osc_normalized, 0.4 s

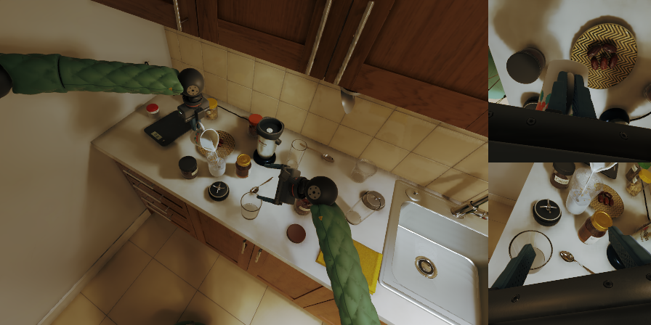R 728 51 180, 5 83 -56, 83 28 48, 102. L 792 410 193, 1 7 -100, 97 -23 0, 9. Base. Camera 323 -80 832, 53 29 -80, 54 -84 5

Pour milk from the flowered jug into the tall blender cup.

[0.000, 0.003, 0.000, 0.000, 0.000, 0.000, -0.85, 0.015, 0.084, -0.164, -0.432, 0.096, 0.000, 0.98, 0.000, 0.000, 0.000]
